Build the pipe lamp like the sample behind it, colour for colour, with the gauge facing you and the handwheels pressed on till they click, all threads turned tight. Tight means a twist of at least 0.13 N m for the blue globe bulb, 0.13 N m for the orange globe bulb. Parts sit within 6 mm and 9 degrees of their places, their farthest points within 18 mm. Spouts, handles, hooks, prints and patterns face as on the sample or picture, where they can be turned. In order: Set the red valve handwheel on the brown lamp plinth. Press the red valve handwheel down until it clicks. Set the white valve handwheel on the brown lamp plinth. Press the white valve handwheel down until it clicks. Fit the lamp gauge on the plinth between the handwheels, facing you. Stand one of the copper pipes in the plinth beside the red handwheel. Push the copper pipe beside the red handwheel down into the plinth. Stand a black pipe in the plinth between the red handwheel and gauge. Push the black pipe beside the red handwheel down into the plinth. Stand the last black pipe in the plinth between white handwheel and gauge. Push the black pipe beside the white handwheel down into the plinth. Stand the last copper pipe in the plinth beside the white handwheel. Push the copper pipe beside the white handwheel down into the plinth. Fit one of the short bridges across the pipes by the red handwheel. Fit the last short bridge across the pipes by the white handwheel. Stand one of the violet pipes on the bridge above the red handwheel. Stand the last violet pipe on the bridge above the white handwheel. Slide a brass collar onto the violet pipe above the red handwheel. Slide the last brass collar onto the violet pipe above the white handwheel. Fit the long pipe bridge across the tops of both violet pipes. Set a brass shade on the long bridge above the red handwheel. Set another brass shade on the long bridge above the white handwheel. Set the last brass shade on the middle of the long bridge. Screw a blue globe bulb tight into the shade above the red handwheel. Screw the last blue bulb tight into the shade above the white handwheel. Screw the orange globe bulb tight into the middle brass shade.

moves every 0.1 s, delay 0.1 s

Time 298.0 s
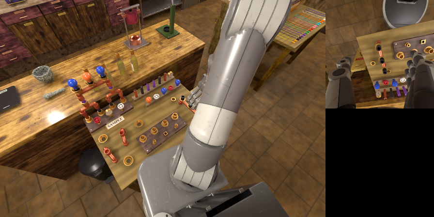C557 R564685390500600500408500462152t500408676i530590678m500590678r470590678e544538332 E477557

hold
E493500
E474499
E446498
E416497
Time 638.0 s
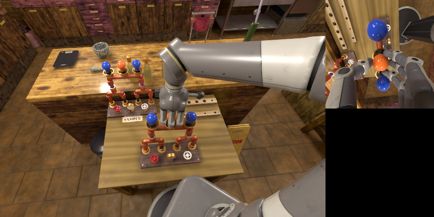C555 R509631336500600500479500402041t500470675i530518675m500534679r470518676e574528270 E532555

R502500499501550500500e469488477
R502500499500550500500
R501500498500550500500
R501500498501550500500
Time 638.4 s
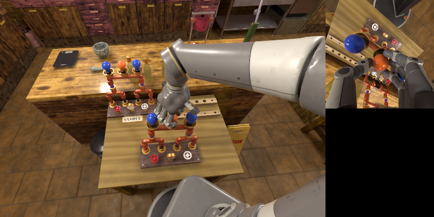C555 R510631335500600500416500446040t500470675i530518675m500534679r470518676e562523260 E532555

R501500498500550500500
R500500498500551500500
R500500498500550499500
R500500498500549499500
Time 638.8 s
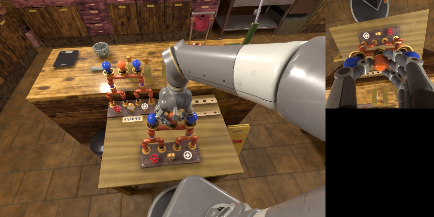C555 R510631335499600500402499522040t500470675i530518675m500534679r470518676e550521253 E532555

R500500498500548500500
R500500498500548500500
R500500498500547500500
R500500499500531500500
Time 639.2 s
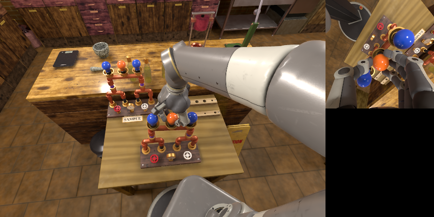C555 R510631334500600500444500583040t500470675i530518675m500534679r470518676e547521251 E532555

R500500499500512500500
hold
hold
R499500500499501500500t500509498m500487497
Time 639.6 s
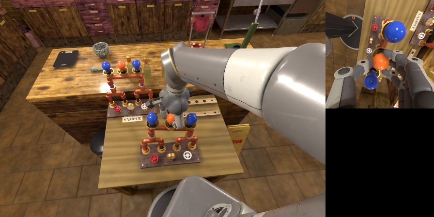C555 R510631334500600501468499595041t500470675i530518675m500534679r470517676e545521250 E532555

Rt500501500m500498500
R499501501t500499500i500501500m500501500r500501500
R499501501t500498500i500503500m500502500r500503500
Rt500497500i500504500m500503500r500505500
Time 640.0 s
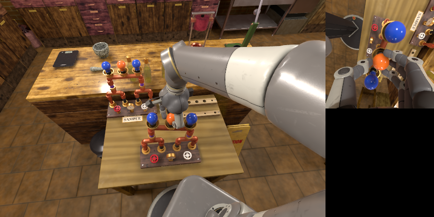C555 R510631334500600500469500595044t500469676i530518675m500536679r470518676e547521252 E532555

R500500501t500494500i500510501m500505500r500510501
Rt500490500i500515502m500506499r500515502
Rt500494500i500514502m500502499r500514502
R500500500m500497499r500510501
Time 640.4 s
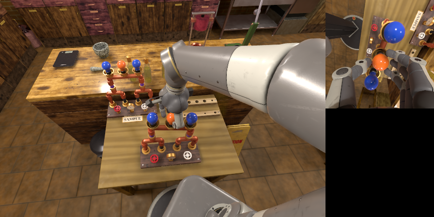C555 R510631334500600500469500595056t500462676i530530677m500542679r470530677e548521253 E532555

Ri500505501
Rt500495500i500507501m500501500r500507501
Rt500487500i500514501m500511500r500514501
Rt500479500i500521500m500520500r500521500
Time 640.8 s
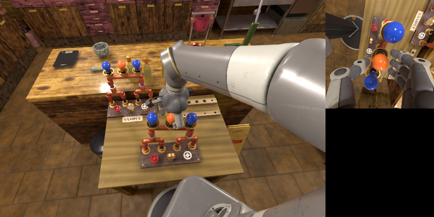C555 R510631334500600500469500595056t500460676i530538678m500539678r470538678e548521253 E532555

Rt500474500i500525500m500525500r500525500
Rt500476500i500526500m500526500r500526500
Rt500472500i500522500m500527499r500522500
Rt500473499i500524499m500519500r500524499
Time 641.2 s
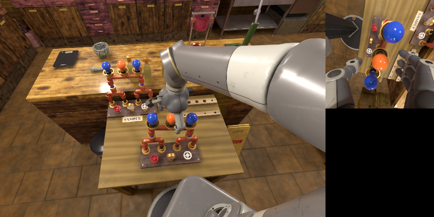C555 R510631334500600500469500595115t500431676i530569679m500570679r470569679e548521253 E532555

Rt500480499
Rt500490499i500511499m500509499r500511499
Rt500496500
Rr500501500
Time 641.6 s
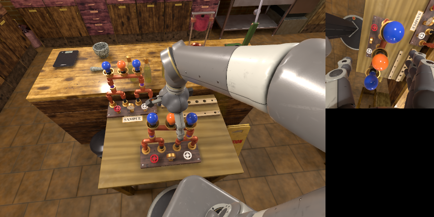C555 R510631334500600500469500595152t500409676i530590678m500588678r470590678e548521253 E532555

R500500501500497500500t500499500m500501500
R501500501500494500500
R502501502500489500500
R502501503500483500500
